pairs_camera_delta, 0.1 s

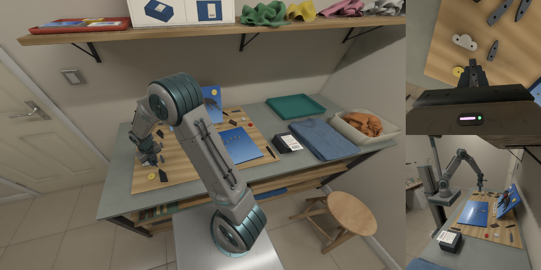R -268 150 738, 0 68 73, 68 -54 50, 17. Base. Head -14 47. Camera 1543, 0 -68 -73

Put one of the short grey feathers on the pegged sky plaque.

position x=+64 y=-22 z=+10 rotation rx=+0.0 ry=+5.1 rz=+4.8 grip=-17 | base forward=+0 left=+0 turn_left=+0.0 | head pan=+0.1 tilt=+0.0
